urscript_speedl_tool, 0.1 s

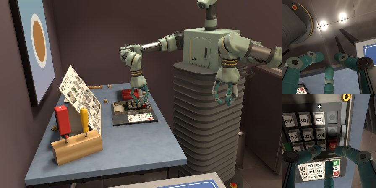R -16 520 1269, 13 99 -6, 91 -14 -39, 29, tips 0 -25 148, 18 10 147, -18 10 146. L 342 398 941, 0 100 0, 40 0 -92, 25, tips 0 20 147, 18 -10 147, -18 -10 147. Base. Camera 1446, -1 35 94, 100 4 0

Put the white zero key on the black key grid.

speedl(in_tool([-0.001, -0.030, -0.002, 0.35, -0.01, 0.00]), a=5) # right
rq_move(207) # right
set_thumb([0.000, 0.010, -0.003]) # right
set_index([0.000, 0.000, 0.000]) # right
set_middle([0.000, 0.000, 0.000]) # right
speedl(in_tool([0.000, 0.000, 0.000, 0.00, 0.00, 0.00]), a=5) # left
rq_move(210) # left
set_thumb([0.000, 0.000, 0.000]) # left
set_index([0.000, 0.000, 0.000]) # left
set_middle([0.000, 0.000, 0.000]) # left
set_base([0.000, 0.000, 0.00])
